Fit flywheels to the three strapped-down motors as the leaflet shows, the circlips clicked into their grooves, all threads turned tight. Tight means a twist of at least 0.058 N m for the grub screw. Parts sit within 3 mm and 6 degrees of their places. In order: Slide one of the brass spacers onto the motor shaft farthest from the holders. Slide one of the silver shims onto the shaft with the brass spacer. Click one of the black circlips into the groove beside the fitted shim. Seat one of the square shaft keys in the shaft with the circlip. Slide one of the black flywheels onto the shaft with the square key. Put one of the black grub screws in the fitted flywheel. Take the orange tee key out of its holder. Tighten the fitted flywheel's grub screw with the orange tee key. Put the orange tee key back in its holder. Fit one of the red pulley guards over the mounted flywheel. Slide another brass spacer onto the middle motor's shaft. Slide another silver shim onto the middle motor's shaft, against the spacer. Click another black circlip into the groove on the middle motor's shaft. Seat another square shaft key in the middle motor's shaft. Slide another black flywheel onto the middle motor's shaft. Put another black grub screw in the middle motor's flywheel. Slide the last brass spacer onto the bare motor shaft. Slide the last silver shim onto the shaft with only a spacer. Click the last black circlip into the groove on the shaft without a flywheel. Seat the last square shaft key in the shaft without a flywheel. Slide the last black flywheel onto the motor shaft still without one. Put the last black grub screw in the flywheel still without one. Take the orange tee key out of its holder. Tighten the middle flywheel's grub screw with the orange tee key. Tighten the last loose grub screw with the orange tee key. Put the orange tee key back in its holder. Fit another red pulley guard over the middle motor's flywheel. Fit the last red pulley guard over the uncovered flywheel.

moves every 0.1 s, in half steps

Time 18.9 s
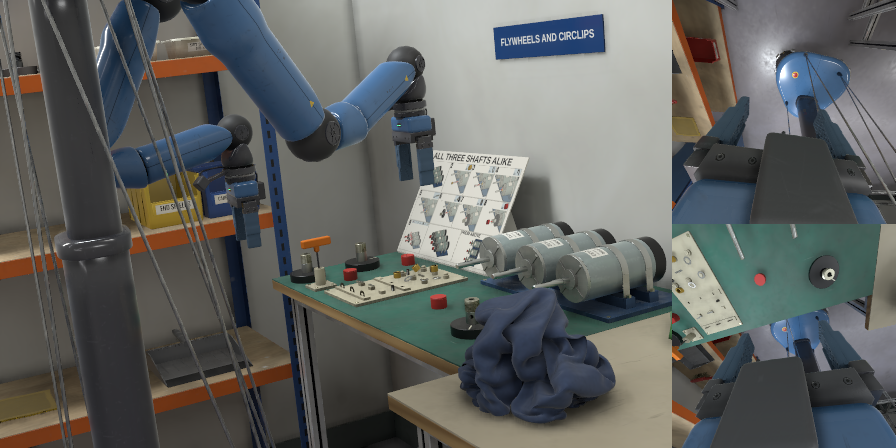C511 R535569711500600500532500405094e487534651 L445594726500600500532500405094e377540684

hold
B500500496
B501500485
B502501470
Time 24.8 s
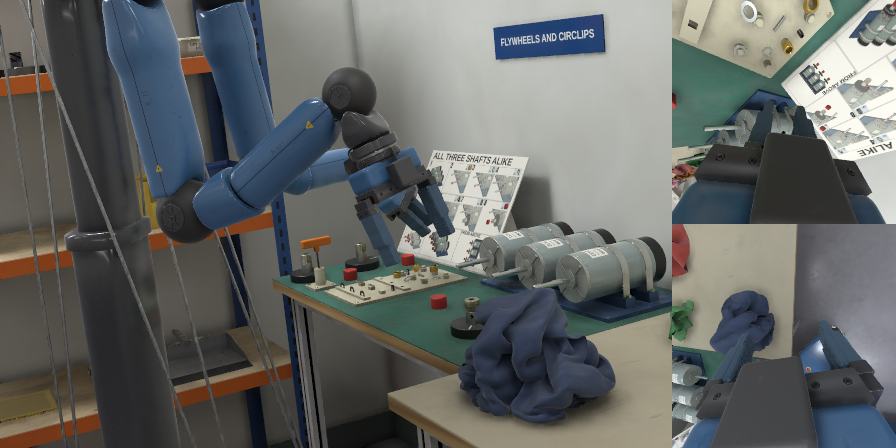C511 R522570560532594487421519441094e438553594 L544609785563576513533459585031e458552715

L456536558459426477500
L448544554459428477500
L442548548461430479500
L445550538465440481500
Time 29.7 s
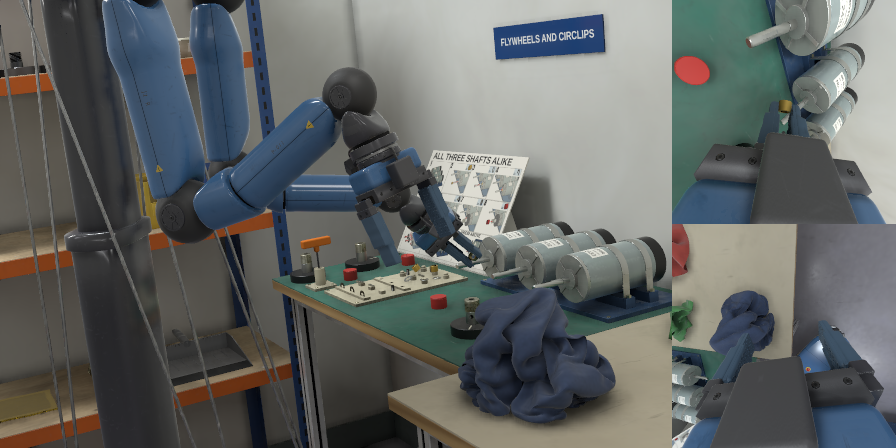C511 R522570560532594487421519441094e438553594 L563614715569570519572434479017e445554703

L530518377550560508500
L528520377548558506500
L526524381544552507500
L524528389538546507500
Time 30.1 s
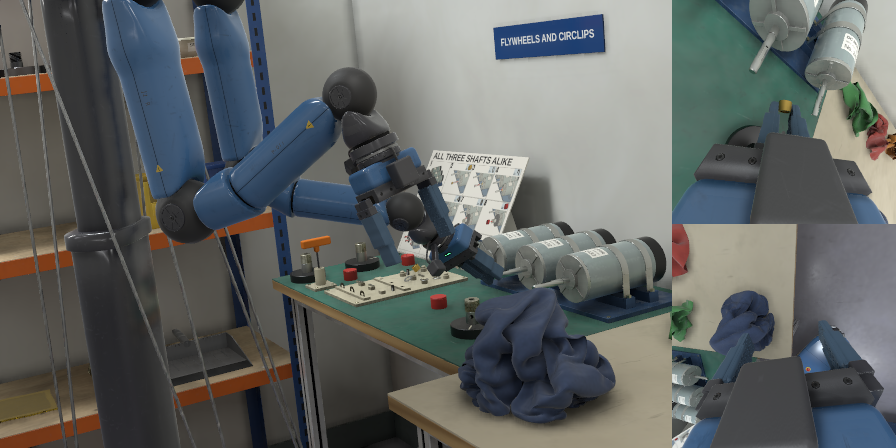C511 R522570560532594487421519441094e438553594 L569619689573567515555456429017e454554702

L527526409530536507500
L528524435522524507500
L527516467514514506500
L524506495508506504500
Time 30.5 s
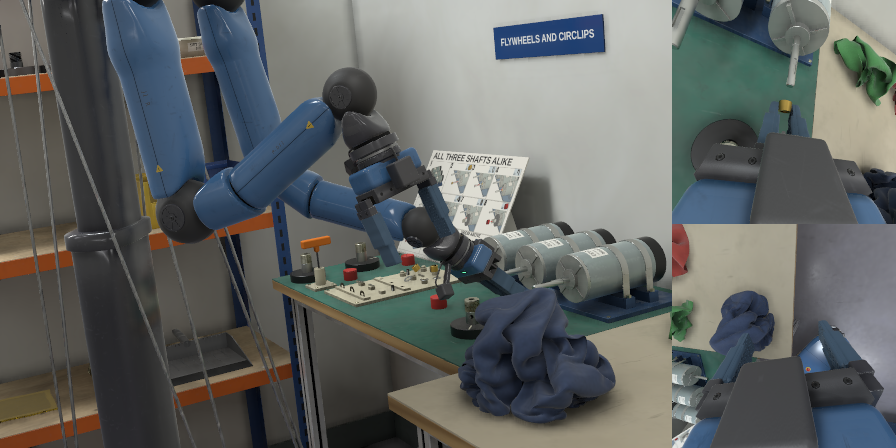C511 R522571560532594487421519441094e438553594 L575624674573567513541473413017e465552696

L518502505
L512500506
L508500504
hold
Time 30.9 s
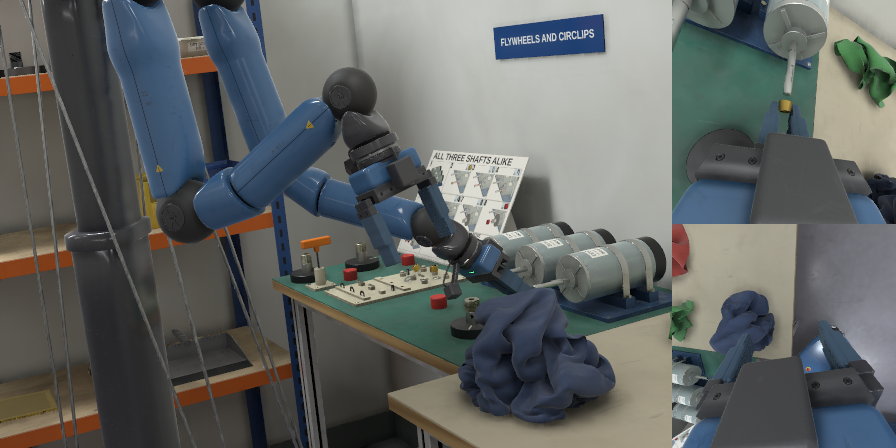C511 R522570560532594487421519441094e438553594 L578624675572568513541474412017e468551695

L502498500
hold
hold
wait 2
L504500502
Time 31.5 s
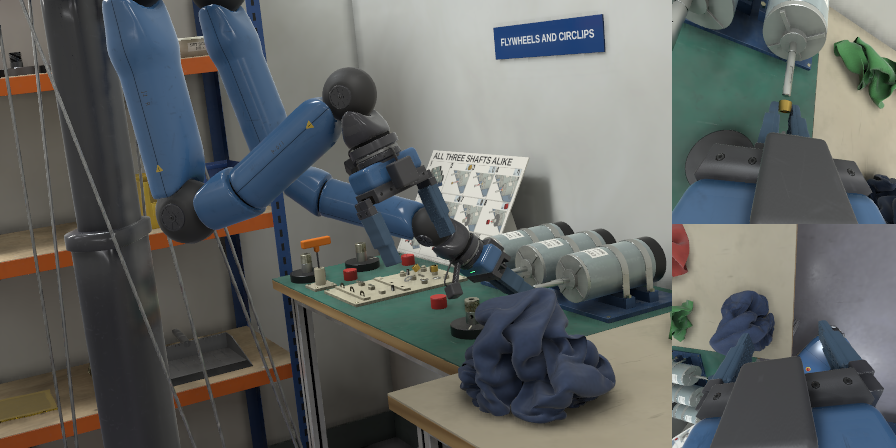C511 R522570560532594487421519441094e438553594 L578624675572568513541474412017e469551695

L510500506
L512500506
L510500506
L508498504
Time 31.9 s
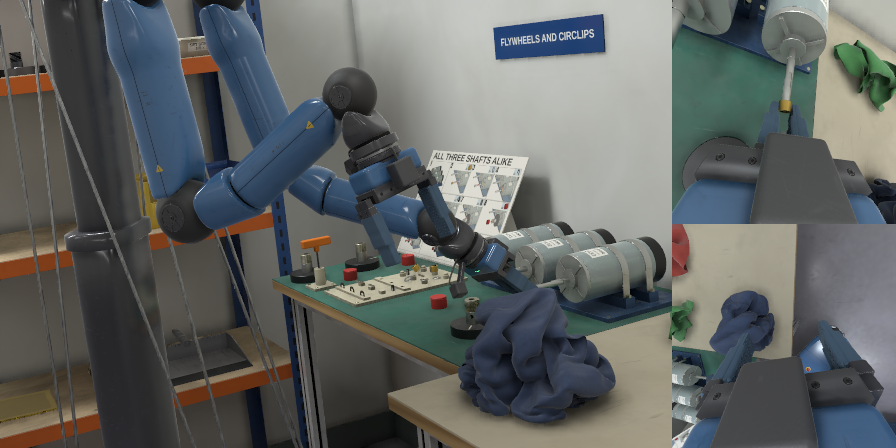C511 R522570560532594487421519441094e438553594 L581624677572568513541474412017e471551695

L506500504
L504500502
hold
hold
L516498507
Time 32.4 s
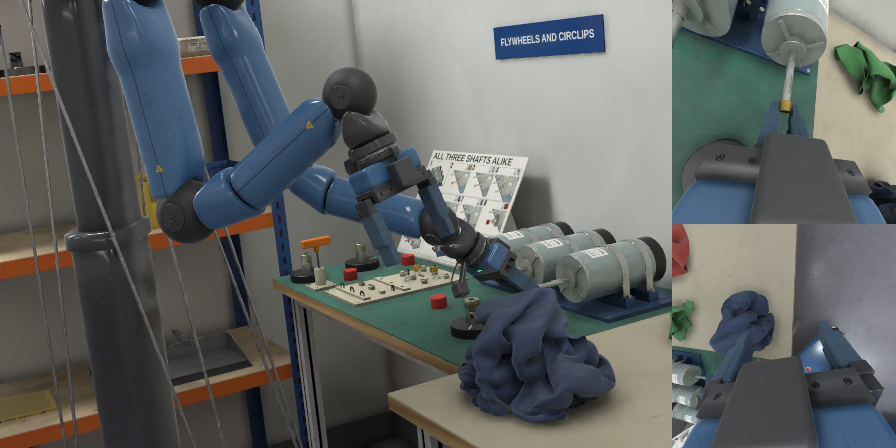C511 R522570560532594487421519441094e438553594 L582624677572568513541474412017e472550695

L535498517
L545500521
L547500522
L545498523500500502500
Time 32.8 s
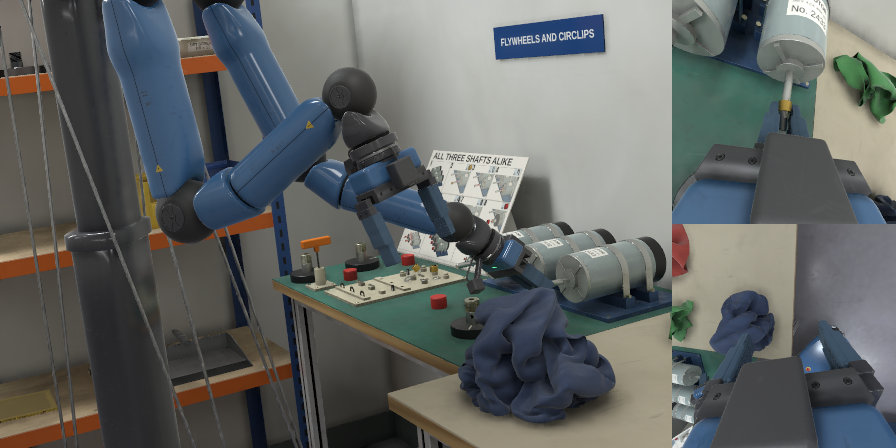C511 R522570560532594487421519441094e438553594 L591624681572568513541474412017e480548694

L543498521
L535498517
L524498511
L516498507
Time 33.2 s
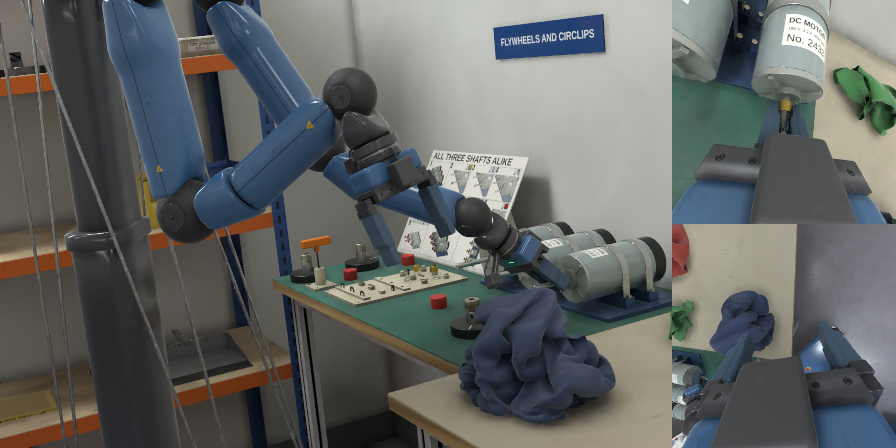C511 R522570560532594487421519441094e438553594 L599624685572569513541474412017e489544694

L512498506
hold
hold
hold
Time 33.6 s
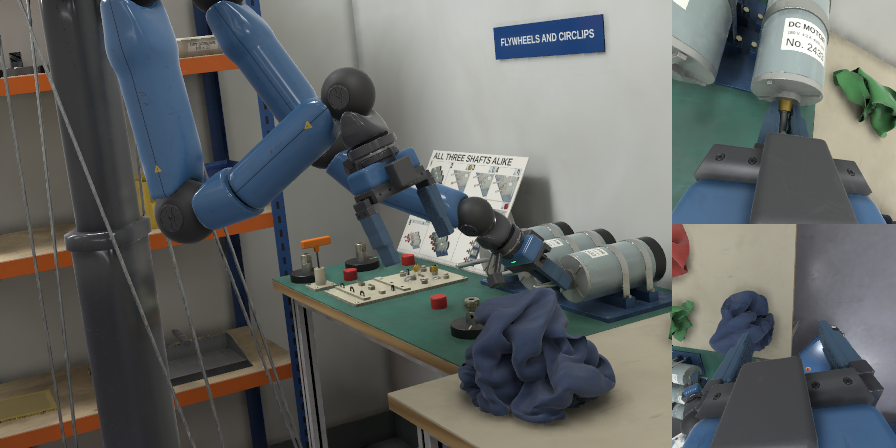C511 R522570560532594487421519441094e438553594 L599624685571569513541474412017e491543693

L504500500
L500500500500500498514
hold
hold
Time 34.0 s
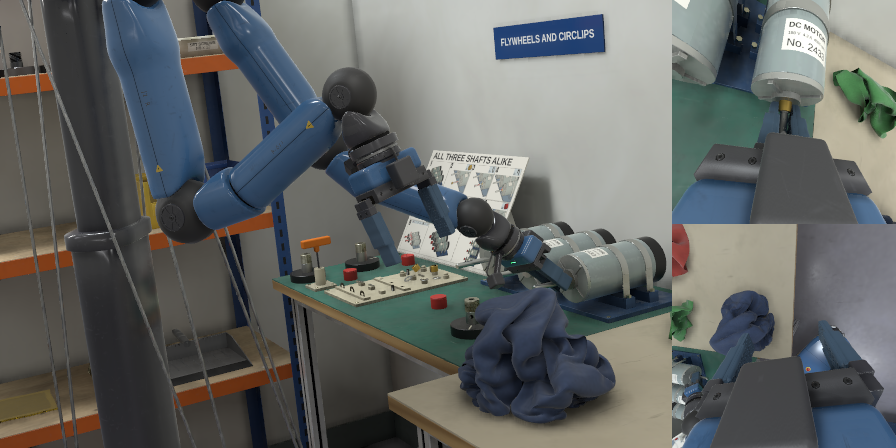C511 R522570560532594487421519441094e438553594 L599624685572568513541474412021e490543694

hold
hold
L498498498
hold
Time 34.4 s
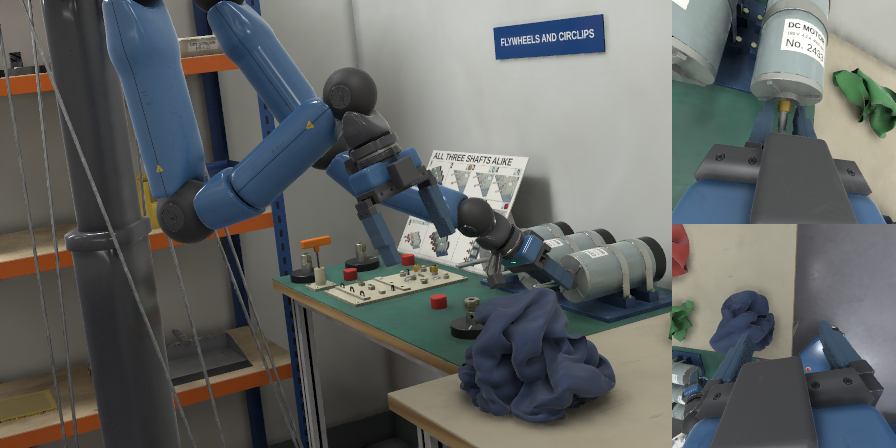C511 R522570560532594487421519441094e438553594 L599624685572568513541474412031e490543693

hold
hold
L488488498
L472474499498498500500
L456462509490492494500
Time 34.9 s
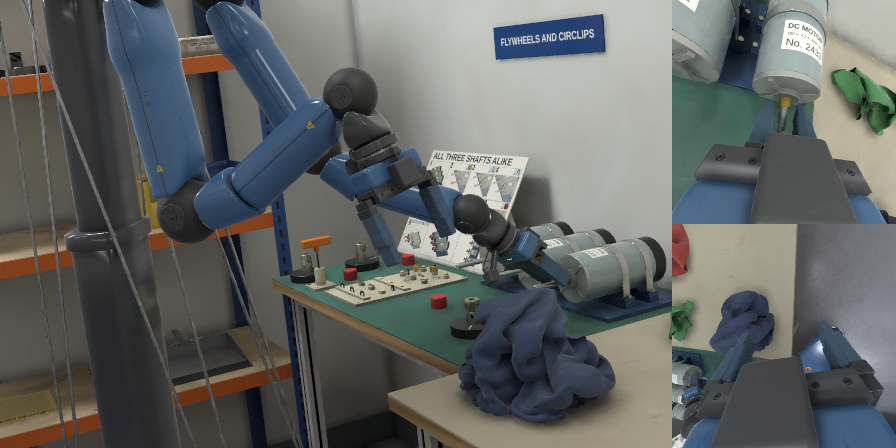C511 R523571560532594487421519441094e438553594 L597621685572568513541474413031e484546695

L445454530482484489503
L436458564470472491500
L435466592460462495500
L436478606454454500500
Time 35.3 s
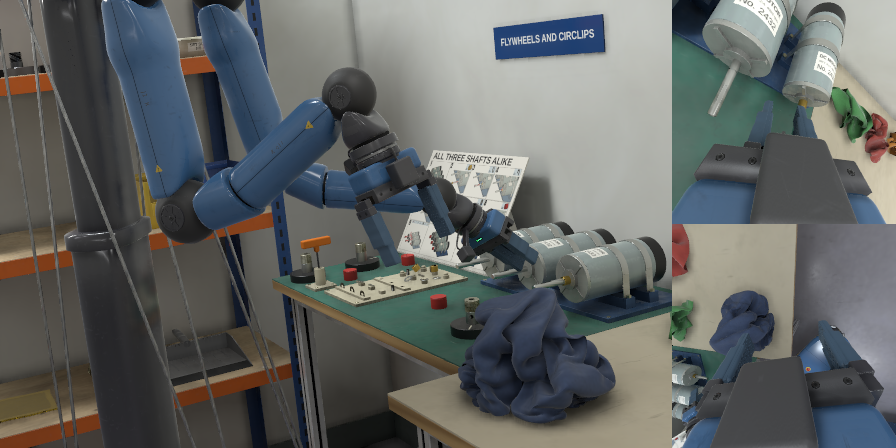C511 R522570560532594487421519441094e438553594 L583612697573567513555454431034e464552701

L438488612450450504500
L440494614446446506500
L440498612442444506500
L440502612440444504500
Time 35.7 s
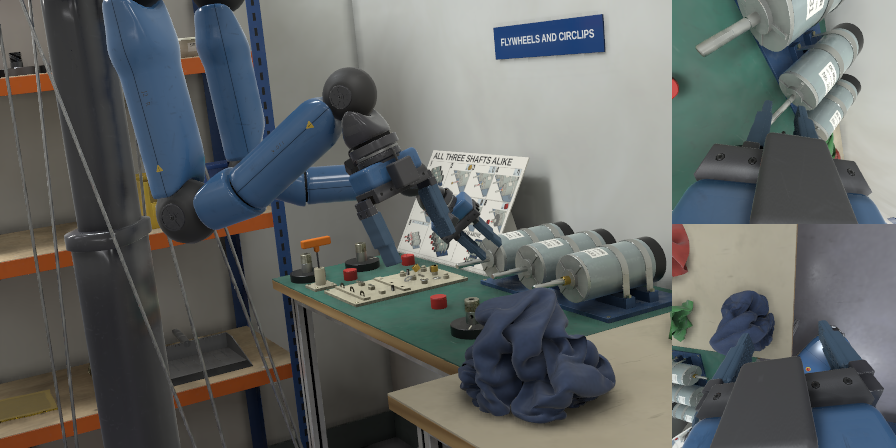C511 R522570560532594487421519441094e438553594 L569610722565575511576437481034e453554704

L442504612438442504500
L442510610436442502500
L444512610436444498500
L446518610438446496500
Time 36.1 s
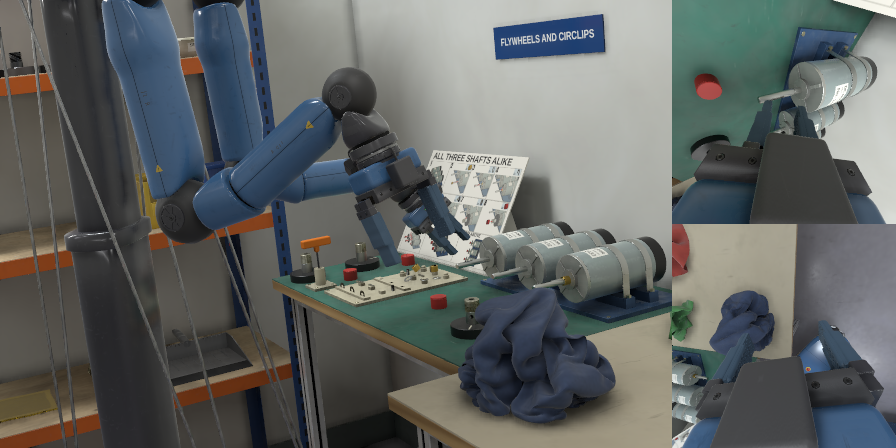C511 R522570560532594487421519441094e438553594 L556612746562578499571444544034e452554705

L446524608438448496500
L449532604440454496500
L453538596444458498500
L463546575450466502500
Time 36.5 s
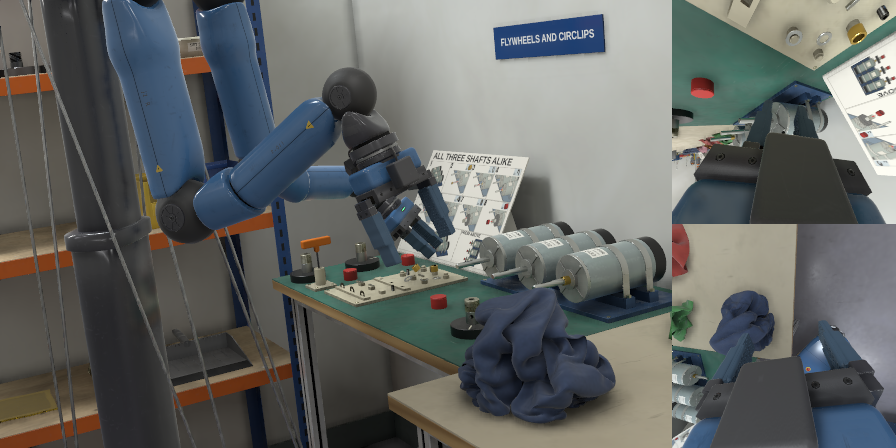C511 R522570560532594487421519441094e438553594 L545619769567573487545474585034e459552716

L472548551456476505500
L483538527468486507500
L492528508480494505500
L498522502492496504500
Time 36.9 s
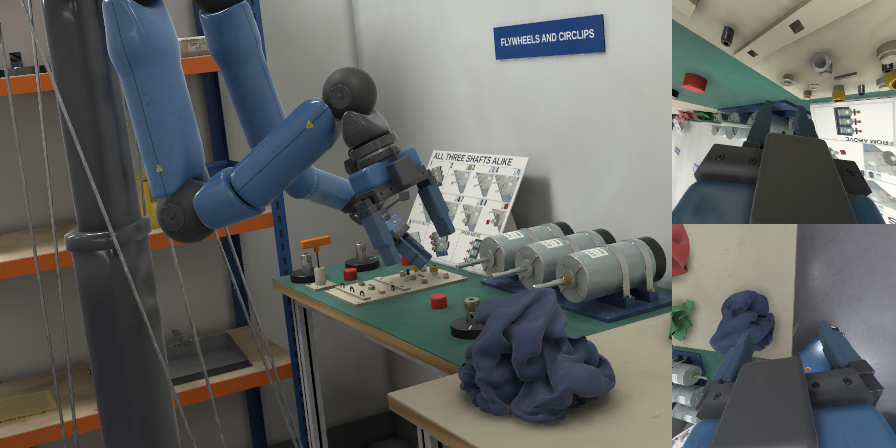C511 R522570560532594487421519441094e438553594 L541628776567570476534499594034e465548730

L500514500
L500510498
hold
L500502500
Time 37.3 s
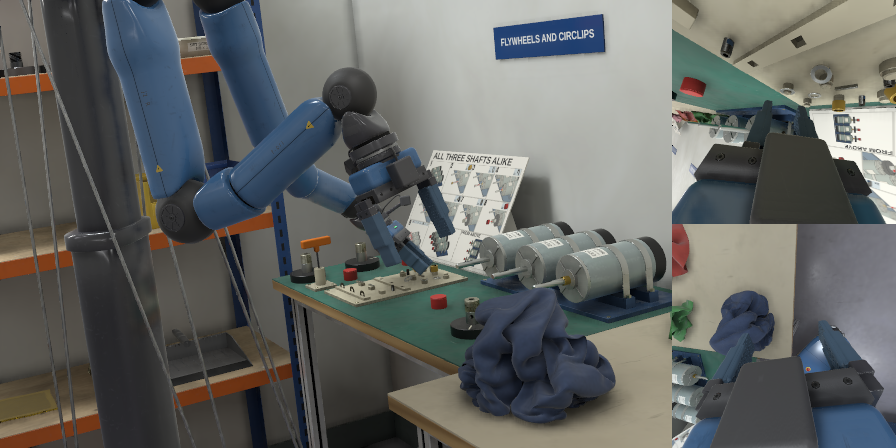C511 R522570560532594487421519441094e438553594 L541630776566571476534500594034e466548731

hold
hold
hold
hold
L500514500
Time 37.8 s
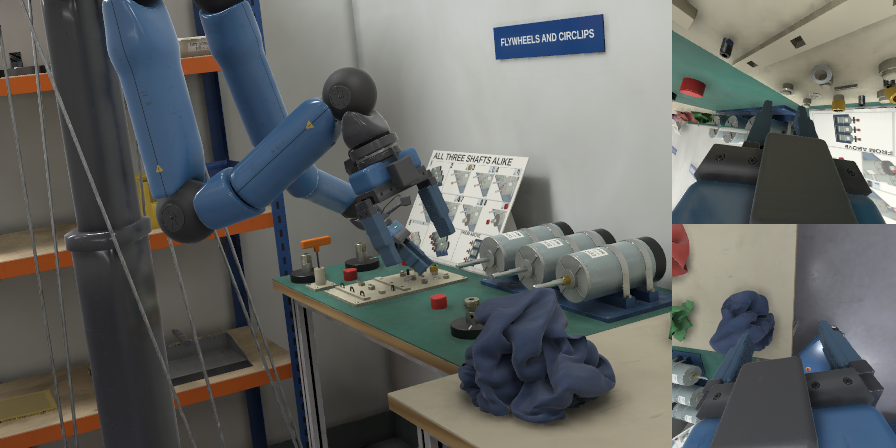C511 R522570560532594487421519441094e438553594 L541631776566571477534500594034e466548731

L500528502498502498500
L500524502
L498516502500500500500
L498510500
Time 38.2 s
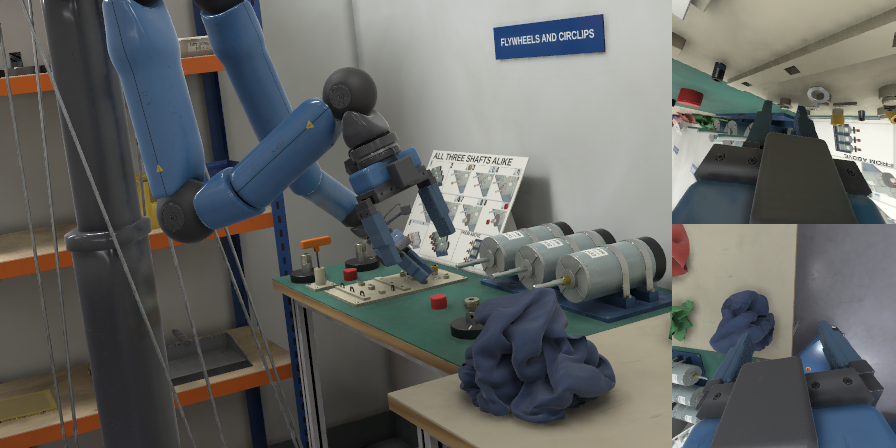C511 R522570560532594487421519441094e438553594 L541636776567570475534500594034e469545736

L500502500
hold
L500498498500500500482
hold
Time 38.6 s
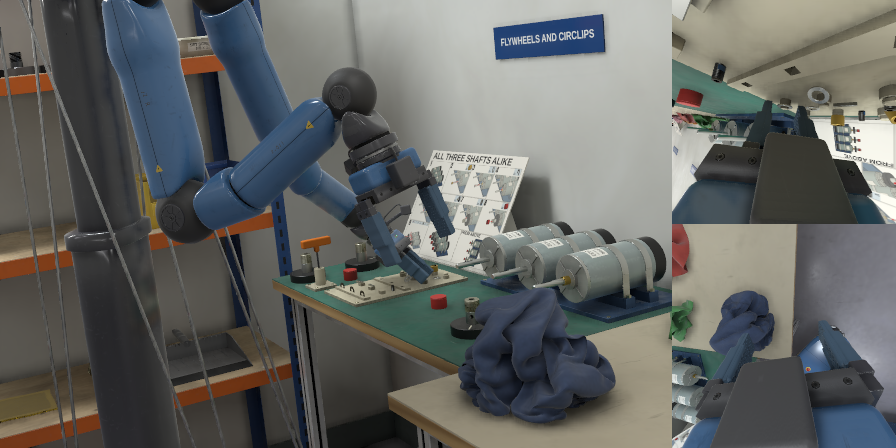C511 R522570560532594487421519441094e438553594 L541636776567570476534500594034e469545737

hold
hold
hold
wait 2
L500500500500500500495
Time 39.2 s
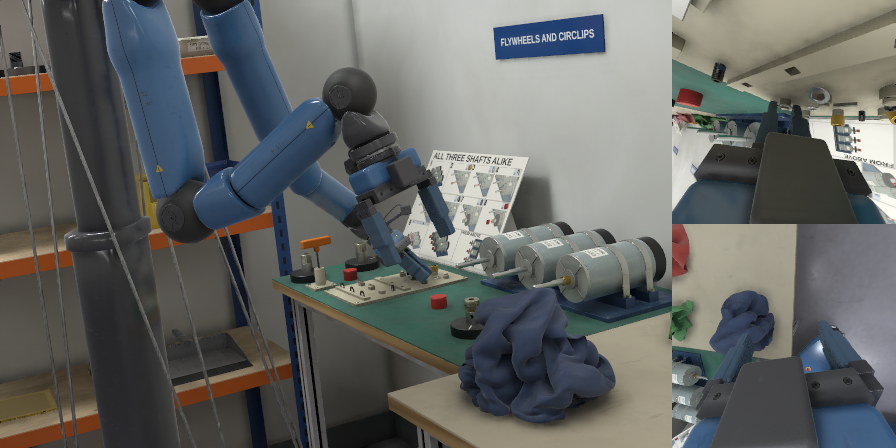C511 R522570560532594487421519441094e438553594 L541636776567570476534500594020e469545737

hold
hold
L500484500
L502464498502502500500
L511446478508508498500
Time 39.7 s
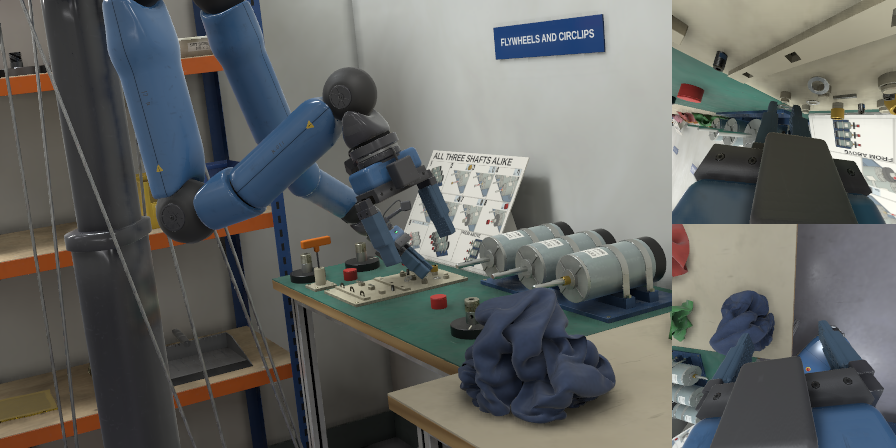C511 R522570560532594487421519441094e438553594 L541632776566571476535500594020e467547733

L522438453516514495500
L530442425524524495500
L537450403530532497500
L536460391532538501500
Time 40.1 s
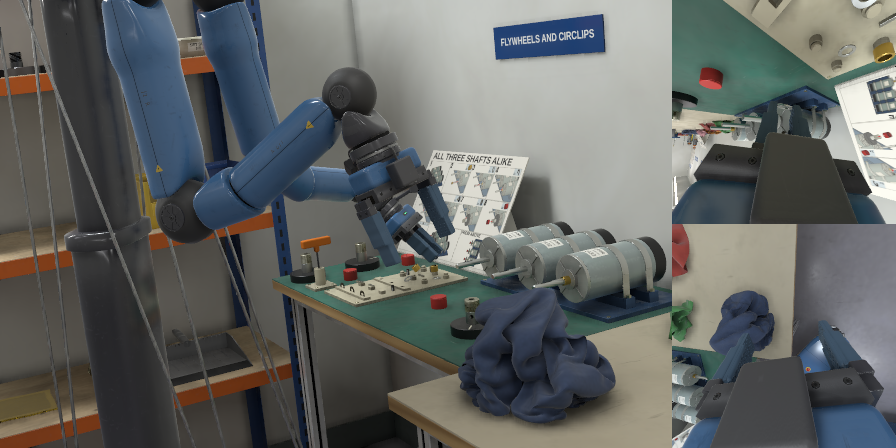C511 R522570560532594487421519441094e438553594 L547619761564574477550483585020e460552716

L532470387534542503500
L528478383536544503500
L524486383540548503500
L520492383546552502500
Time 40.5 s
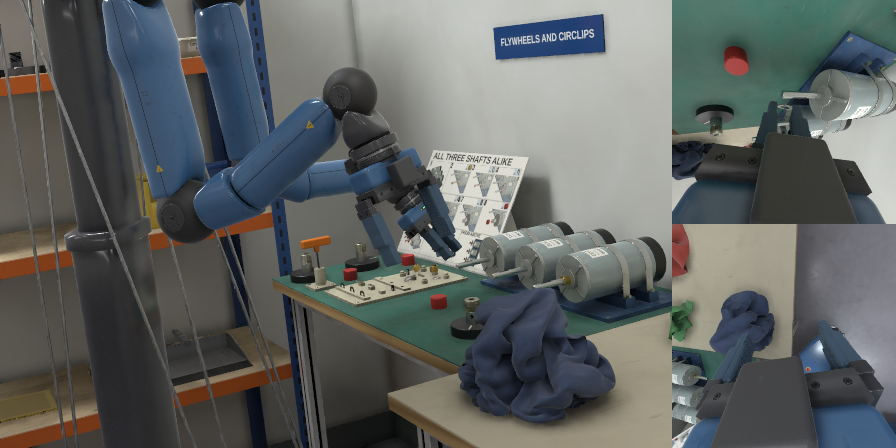C511 R522570560532594487421519441094e438553594 L554614735554582480575464555020e454553707

L516498383550554504500
L516504387556556504500
L519508395558558500500
L523510403560558498500
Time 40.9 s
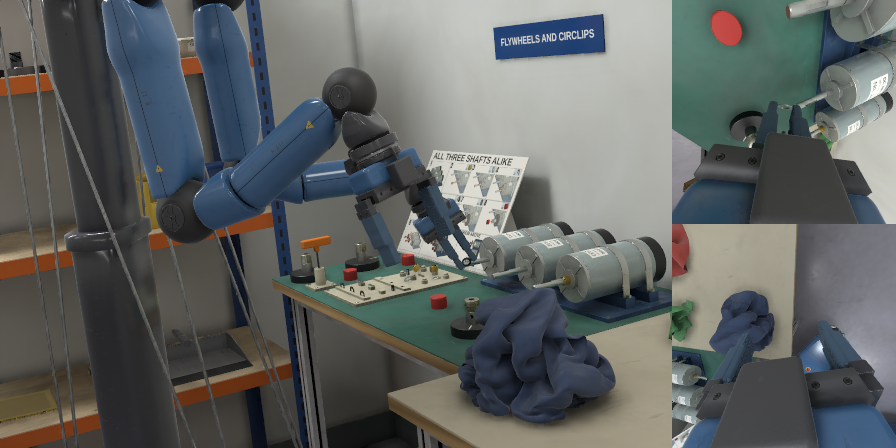C511 R522570560532594487421519441094e438553594 L558615710547588496588453500020e451554704

L525514409562556498500
L529516413562556496500
L533516417562556494500
L537518417562556494500
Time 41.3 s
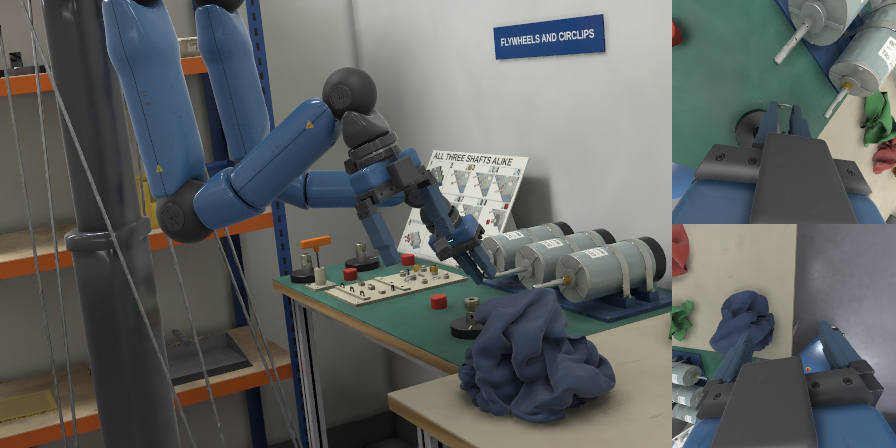C511 R522570560532594487421519441094e438553594 L564619691552583518574466443020e458553701

L539518419560554494500
L544520434554546496500
L545520454544538501500
L539512479526524501500
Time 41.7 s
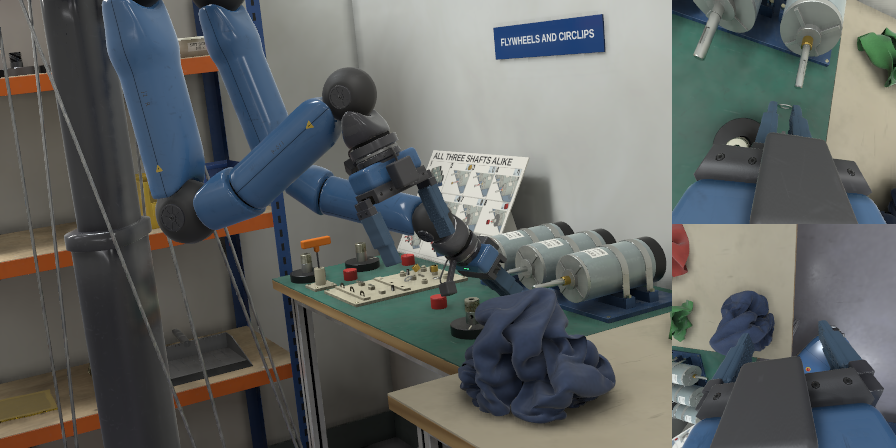C511 R522570560532594487421519441094e438553594 L574623676563572529546496412020e471550692

L530506499510510502500
L520502507
L514498508500500500500
L508498506
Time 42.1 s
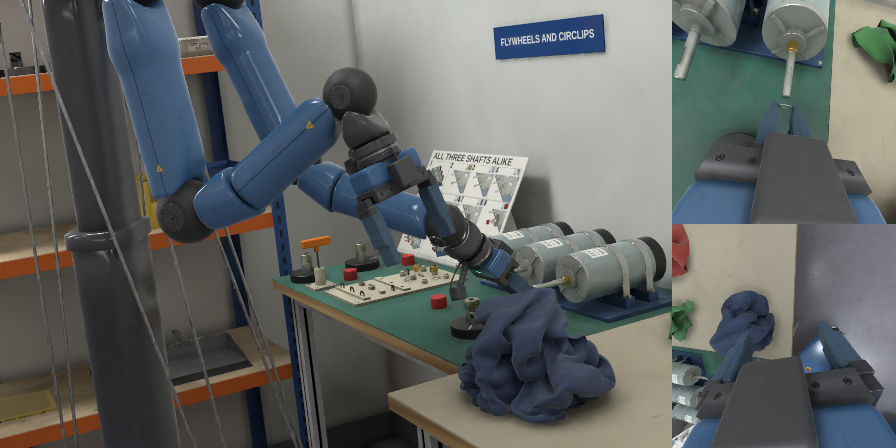C511 R522570560532594487421519441094e438553594 L579624676564571530542500409020e477548690

L504500504
hold
hold
hold
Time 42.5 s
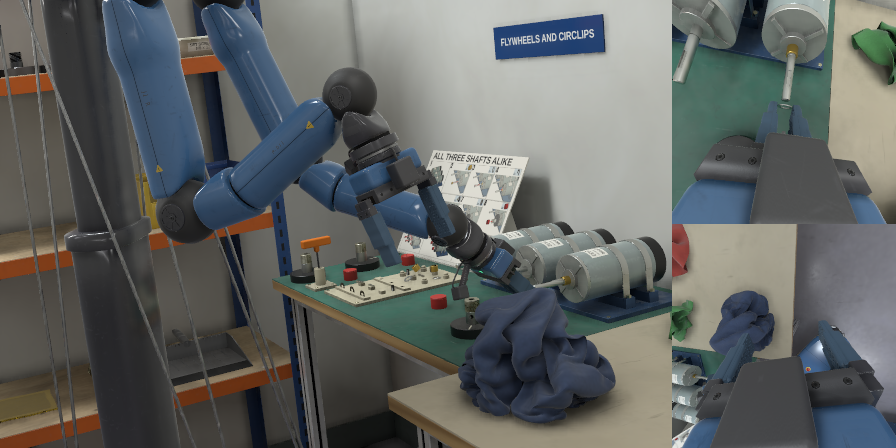C511 R522570560532594487421519441094e438553594 L580624677564571530542500409020e477548690

hold
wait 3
L506498502
L512496506
L514498506
